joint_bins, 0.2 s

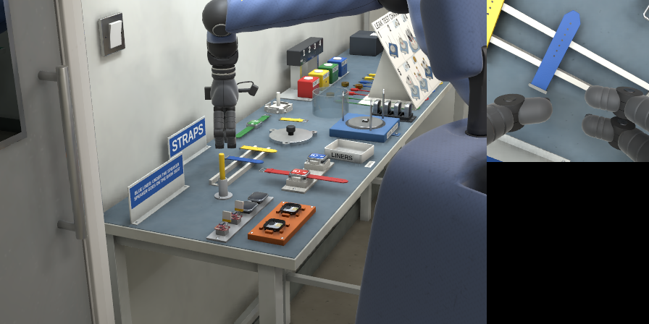R joints 122 13 -125 74 -74 38 3, 909 -74 66, -2 1 -100, -81 59 2, 28, tips 0 -26 158, 15 25 160, -15 25 161. Torso joints 446. Base. Camera -744 993 768, 77 -52 -36, -57 -82 -3

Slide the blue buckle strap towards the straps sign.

123 116 128 108 126 131 185 48 128 128 128 128 128 128 128 128 128 128 128 128 128
